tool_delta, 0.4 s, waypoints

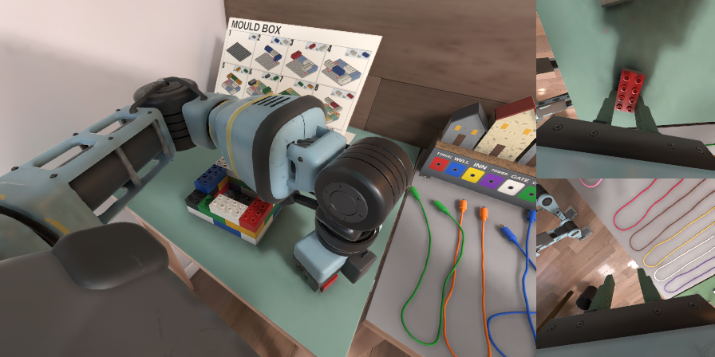R 468 220 -136, 1 100 -1, 87 0 49, 41. L 88 361 157, -1 100 0, 80 1 59, 31. Base. Head 38 43. Camera 375, 0 69 73, 100 0 0

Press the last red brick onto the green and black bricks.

R501501501 L506492450500500498469 B500500500 E499500
